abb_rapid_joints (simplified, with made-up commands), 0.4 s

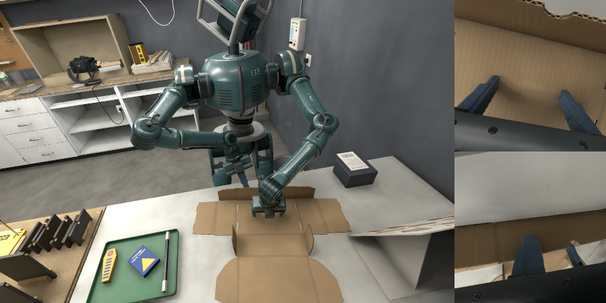R joints 87 25 -123 131 -149 67 -60, 343 -37 71, 44 23 -87, -14 97 19, 0. L joints 71 7 -96 63 -91 86 -134, 450 23 17, -28 5 -96, 18 98 0, 90. Torso joints 478. Base. Camera 926 -128 711, -79 4 -61, 13 99 -10
T_ROB_R: MoveAbsJ [87.0,24.8,-123.0,130.7,-148.6,67.3,-60.2], v10, fine, tool0;
T_ROB_R: g_MoveTo 0.0;
T_ROB_L: MoveAbsJ [70.9,7.0,-95.6,62.7,-91.4,86.0,-134.0], v10, fine, tool0;
T_ROB_L: g_MoveTo 90.0;
Set_torso [478.0];
Set_base [0.0,0.0,0.0];

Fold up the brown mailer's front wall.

T_ROB_R: MoveAbsJ [82.4,36.5,-122.2,125.8,-155.5,56.3,-61.2], v150, fine, tool0;
T_ROB_L: MoveAbsJ [69.5,6.3,-96.6,61.0,-91.6,85.7,-134.7], v30, fine, tool0;
T_ROB_L: g_MoveTo 90.4;
Set_base [0.1,0.1,0.0];
